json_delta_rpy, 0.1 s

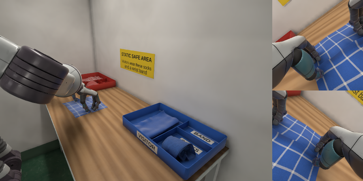R 540 -108 21, -1 1 -100, 100 10 -1, 21, tips 21 34 154, 30 76 154, 6 76 154. L 532 89 21, 0 0 -100, -100 0 0, 32, tips 21 -27 154, 30 -79 155, 6 -80 155. Base. Camera 274 -976 477, 55 75 -36, 81 -59 1

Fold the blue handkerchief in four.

{"right": {"grip": 0.10, "thumb": {"thumb_x": 0.8, "thumb_y": 1.7, "thumb_z": 0.2}, "index": {"index_x": 0.5, "index_y": -3.2, "index_z": 0.0}, "middle": {"middle_x": 0.0, "middle_y": -1.6, "middle_z": 0.0}}, "left": {"grip": 0.16, "index": {"index_x": 0.0, "index_y": 1.9, "index_z": 0.0}}}
